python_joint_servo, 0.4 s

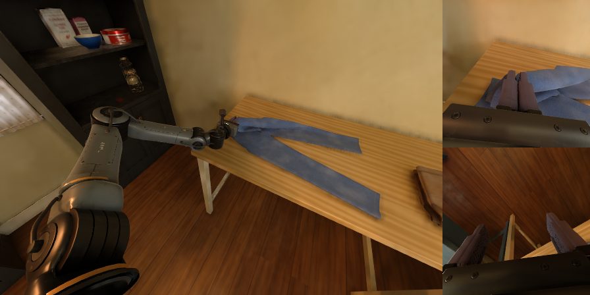R joints 145 29 -135 91 -78 45 138, 509 -265 995, 0 0 -100, 0 100 0, 94. L joints 120 82 -144 107 16 -52 -85, 609 575 894, 86 49 -13, 49 -87 0, 6. Torso joints 277. Base. Head 58 45. Camera 203 69 1334, 37 60 -71, 85 -53 0
right.servo_j([2.527, 0.504, -2.361, 1.594, -1.359, 0.792, 2.410])
right.gripper.move(0.094)
left.servo_j([2.098, 1.428, -2.514, 1.866, 0.276, -0.902, -1.482])
left.gripper.move(0.006)
torso.move(0.277)
base.move(0.000, 0.000, 0.000)
head.move(1.013, 0.785)

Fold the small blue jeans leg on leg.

right.servo_j([2.528, 0.504, -2.360, 1.594, -1.359, 0.794, 2.411])
left.servo_j([2.086, 1.249, -2.542, 1.805, 0.228, -0.903, -1.326])
left.gripper.move(0.007)
base.move(0.002, -0.006, 0.075)
head.move(1.011, 0.785)
